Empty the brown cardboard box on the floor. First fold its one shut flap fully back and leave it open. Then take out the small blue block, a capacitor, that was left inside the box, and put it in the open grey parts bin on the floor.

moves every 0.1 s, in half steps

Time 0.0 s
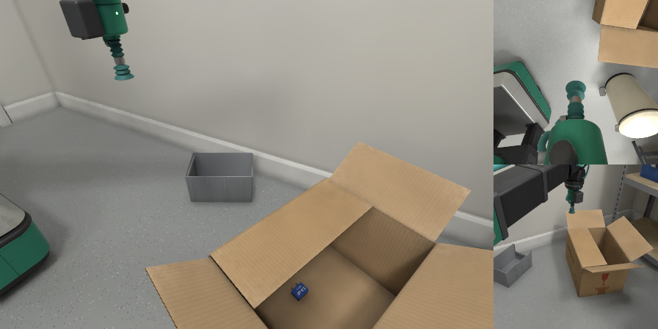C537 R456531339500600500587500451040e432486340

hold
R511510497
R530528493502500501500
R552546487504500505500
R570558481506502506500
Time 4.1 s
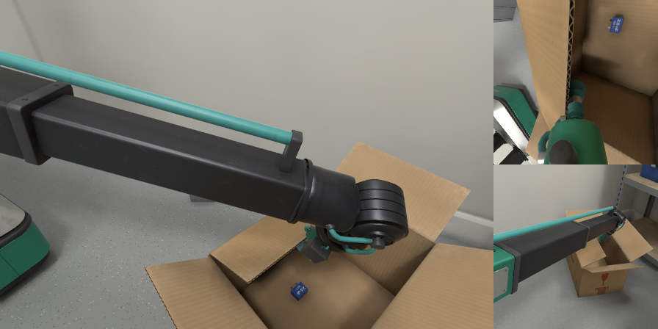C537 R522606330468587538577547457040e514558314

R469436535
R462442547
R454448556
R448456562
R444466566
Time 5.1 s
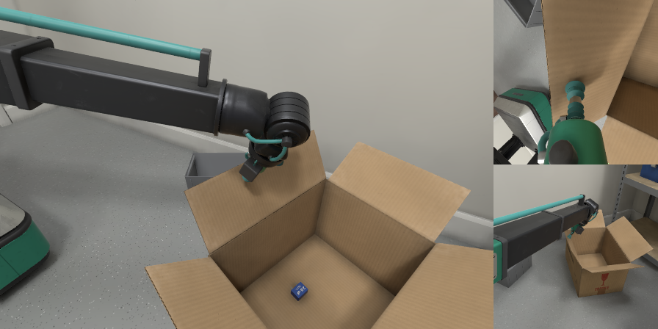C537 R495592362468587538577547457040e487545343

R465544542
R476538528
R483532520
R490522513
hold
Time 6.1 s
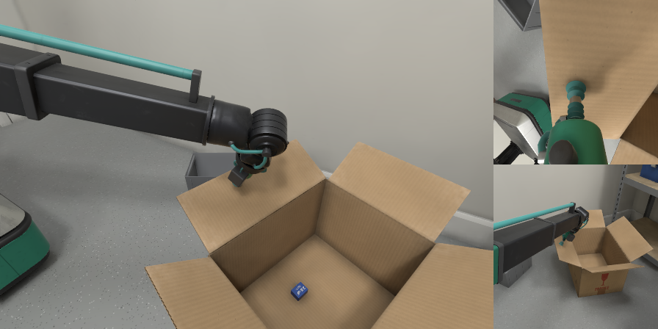C537 R492601367469588537577546456040e482553349

R555500456491500492500
R572512447489500491500
R581522446487500490500
R584530446487500487500
R578542449487500487500
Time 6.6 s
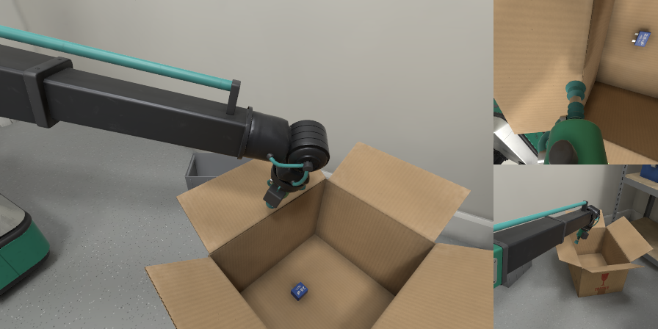C537 R512606353478594527581533452040e497554341

R573556453486500489500
R561570462486500489500
R550582465487500487500
R539590470487500487500
R531596476486500489500
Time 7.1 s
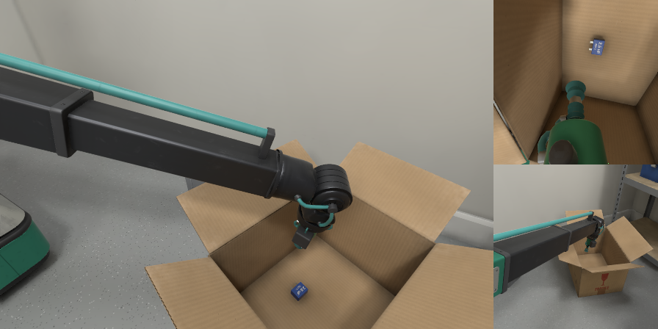C537 R526628343488598514584518449040e508571337

R522592483487500490500
R513588487489500491500
R508568491492500493500
R505546496496500495500
R502522497
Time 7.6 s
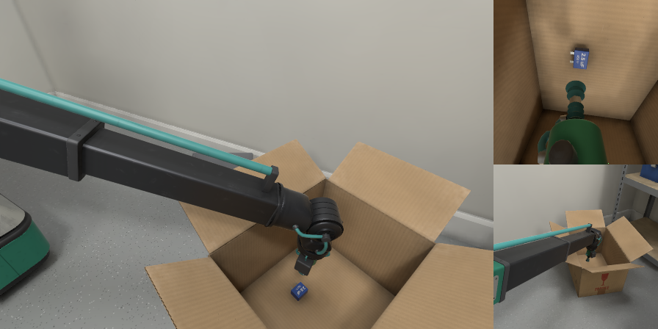C537 R529647341494600507585509448040e509589337

hold
R500500500
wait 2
R500510500e499512502
R500526500e499528502
R500540500e500540500
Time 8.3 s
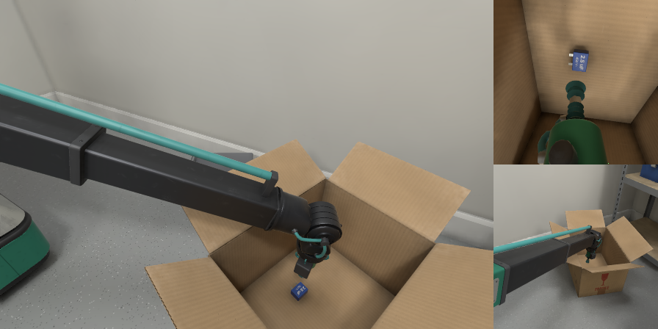C537 R529650340494600507585509448040e509593337

R500540500e500542500
R500532500e499534502
R500518500
hold
hold
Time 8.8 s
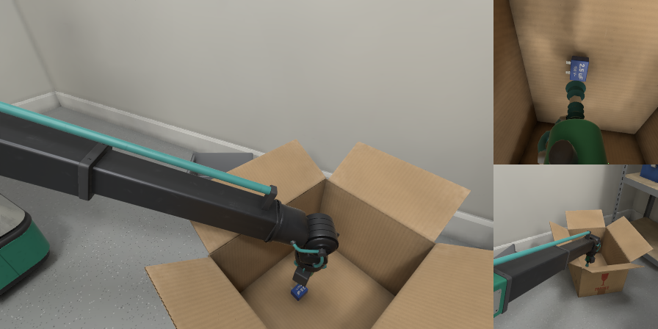C537 R529657341494600507585509448040e509600337

hold
R500500500
R500500500500500500460
R500514500
R501534498
R501542498
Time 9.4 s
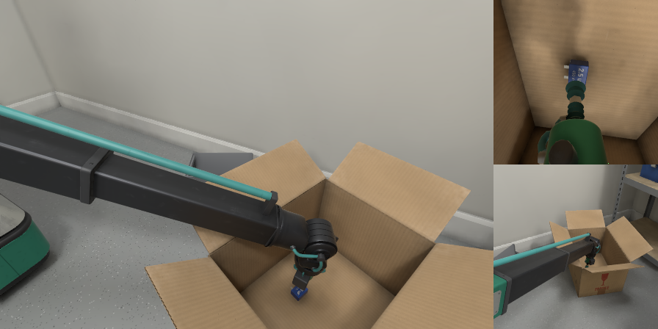C537 R529662340494600507585509448000e509603337

R498536499
R500528500
R501522498
R500514500
hold
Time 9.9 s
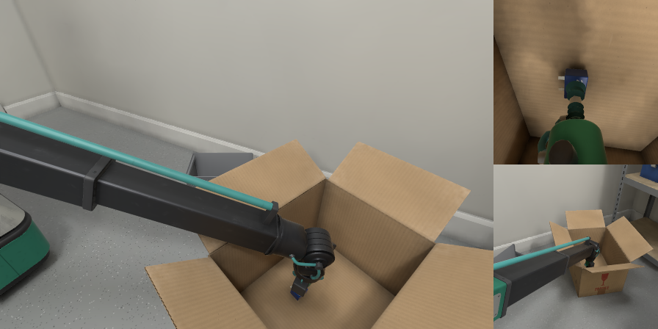C537 R529667340494600507585509448000e509609337

R500498500
R500486500
R500468500
R500454500
R500450500
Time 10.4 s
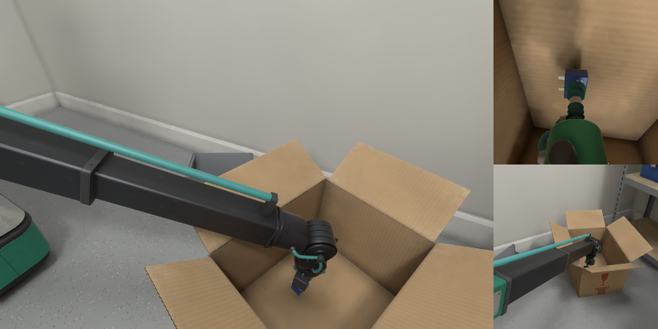C537 R530659340494600507585509448000e509604337

R500454500
R500472500
R500488500
hold
hold
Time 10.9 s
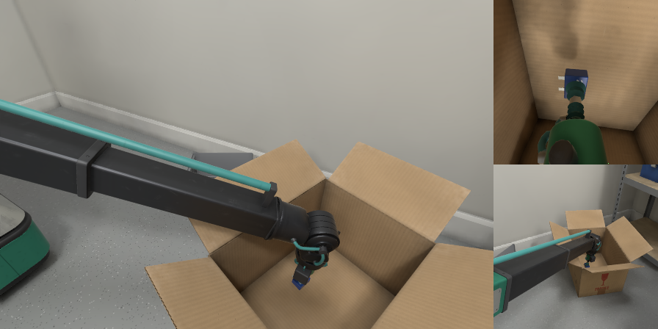C537 R529654340494600507585509448000e509598337

R500476500
R500446500
R500420500498504499500
R500406500498508499500
R499392502498508499500
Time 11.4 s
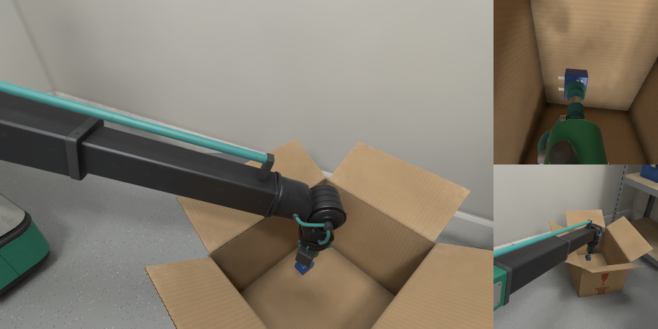C537 R529635340495600507583508445000e508583337

R499392502499508502500
R499390502500510500500
R497392505498510499500
R493396515498508499500
R489396526498508499500
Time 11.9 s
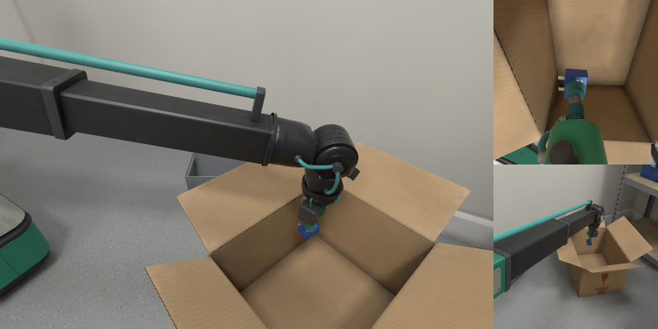C537 R528606343496600506578506438000e506556339

R481400540498510499500
R472410553499510502500
R466426568499508502500
R462442578498508499500
R457458591498510499500
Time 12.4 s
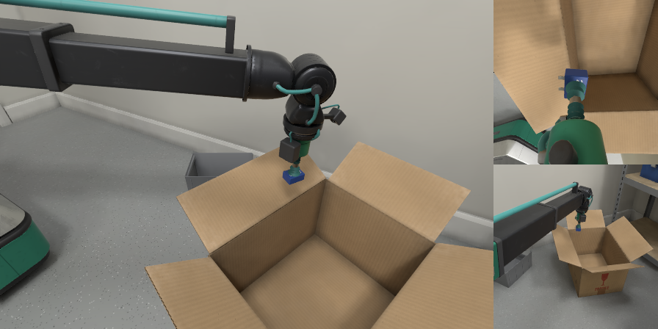C537 R520585360497600504572505431000e497535354

R454476591500510500500
R453488598500508500500
R454498596498508499500
R453504598498510499500
R450506598500510500500
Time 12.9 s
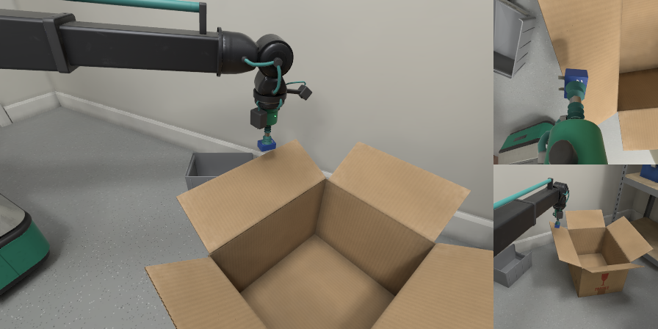C537 R506583386498600503566504425000e484532378

R450508598500508500500
R452508599498508499500
R453508598498510499500
R452510595500510500500
R452518595500508500500
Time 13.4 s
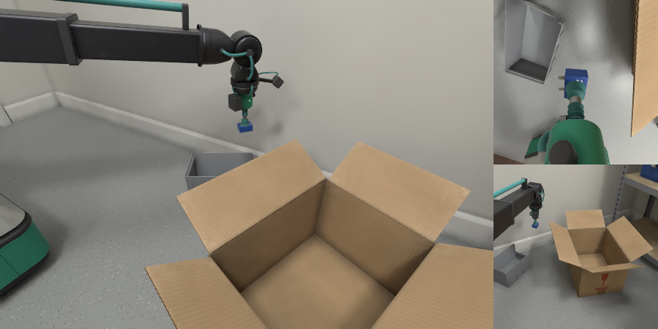C537 R493586413499600502559502419000e471534402

R455528594500508500500
R457542591500510500500
R459552583498510499500
R463566573498508499500
R468580565500508500500
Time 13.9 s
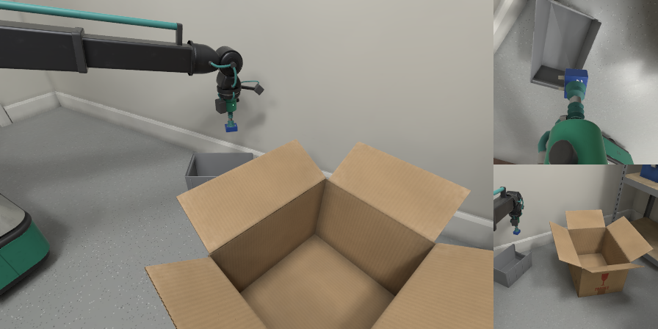C537 R482601436500600501552501415000e460546424

R475588548500510500500
R480596537498508499500
R488598523498508499500
R493592515500508500500
R498572508500506500500
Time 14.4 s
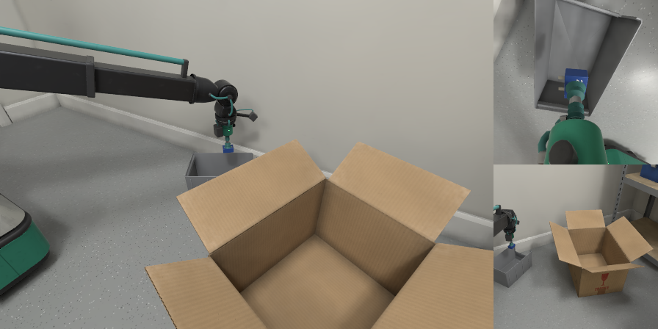C537 R478626444500600500545500411000e457569433

R498552503
R500526500
hold
hold
hold
R500524500
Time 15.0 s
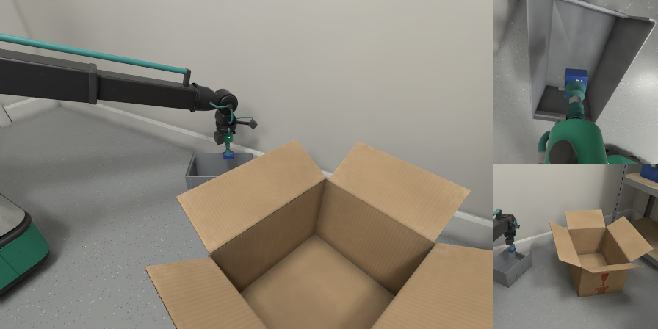C537 R478631444500600500545500410000e457575433

R500552500
R500572500
R500580500
R500584500
R500582500
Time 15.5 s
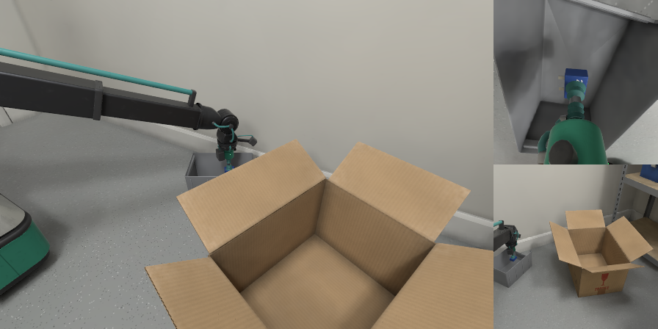C537 R478650444500600500545500410000e457593434

R500570500
R500558500
R500542500
R500534500
R500526500
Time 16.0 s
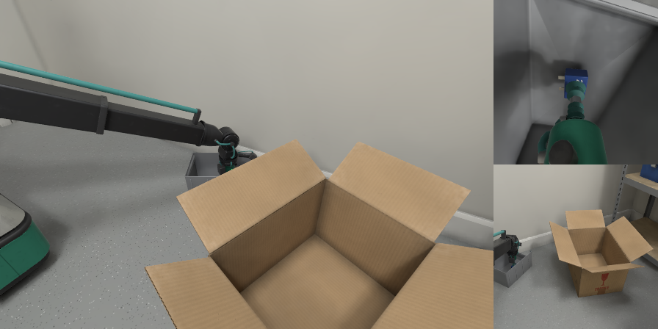C537 R478665444500600500545500410000e458606434

R500520500
R500510500
R500504500
hold
hold
R500502500498502499530
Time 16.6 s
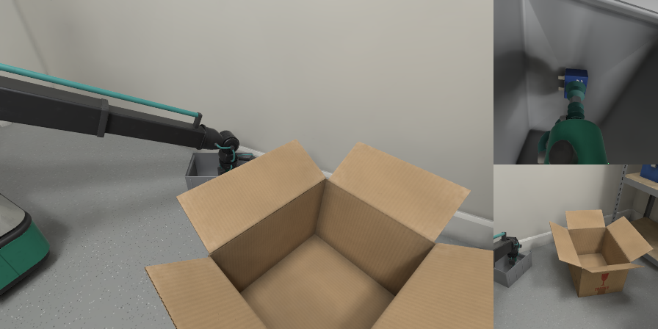C537 R478668444500600500545500410000e458609434

hold
R500502500500500500500
hold
hold
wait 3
R500498500
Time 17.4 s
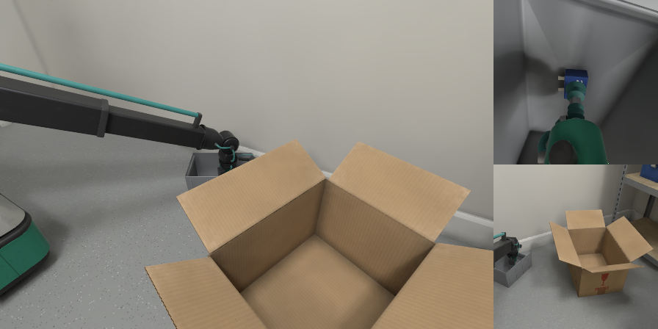C537 R478668444500600500544499410040e458609434

R500494500
R500480500
R500458500
R500432500
R500412500
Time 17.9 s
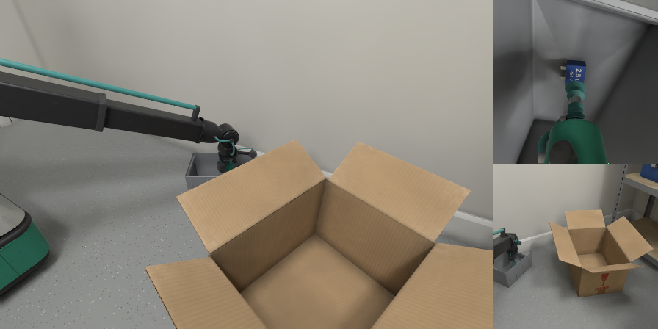C537 R478659444500600500544499410040e457601434

R500396500
R500394500
R500390500
R500398500
R500412500
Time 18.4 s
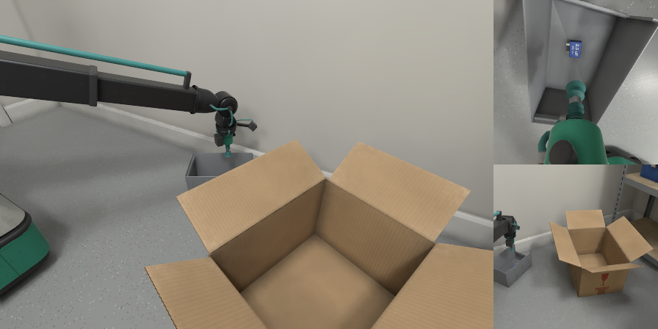C537 R478630444500600500544499410040e457575433

R500434500
R500462500
R500484500
hold
hold
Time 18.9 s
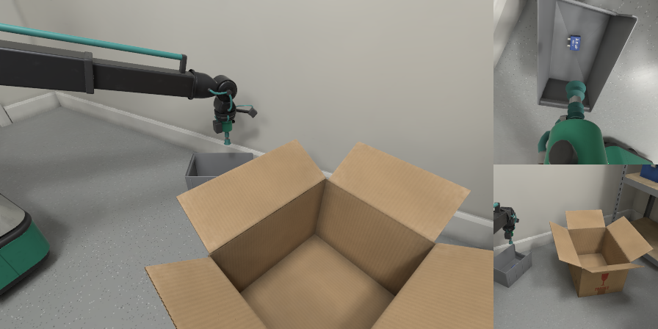C537 R478621444500600500544499410040e456566433

hold
hold
hold
hold
hold
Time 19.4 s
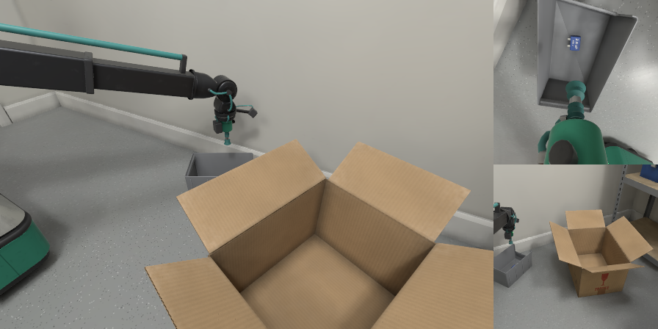C537 R478621444500600500544499410040e456566433

hold
hold
hold
hold
hold
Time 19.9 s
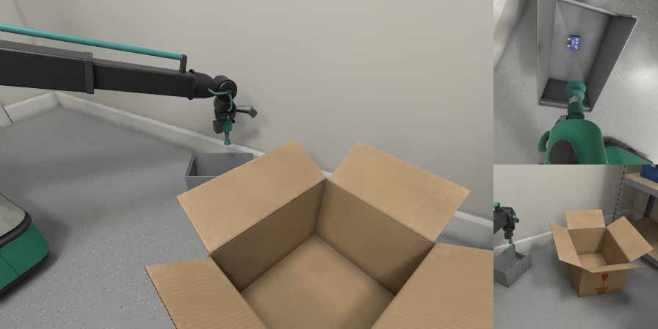C537 R478621444500600500544499410040e456566433

done
